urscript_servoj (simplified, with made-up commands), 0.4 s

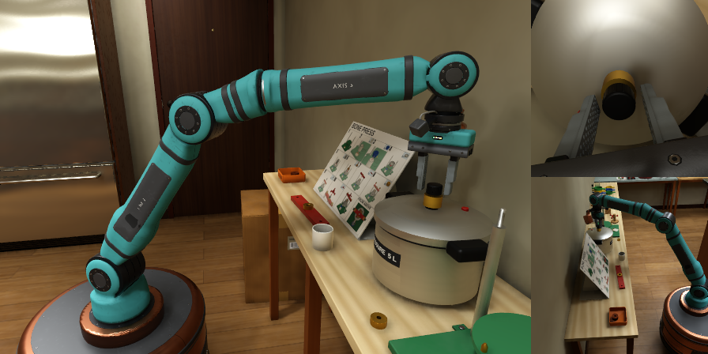R joints -28 30 55 0 95 -67, 842 412 221, 1 0 -100, -100 -8 -1, 42. Camera 1087 -311 464, -69 66 -31, 69 72 -1
servoj([-0.4859, 0.5224, 0.9521, -0.0020, 1.6551, -1.1631])
rq_move(157)

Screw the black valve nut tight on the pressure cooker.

servoj([-0.4849, 0.5296, 0.9416, -0.0011, 1.6680, -1.0590])
rq_move(253)
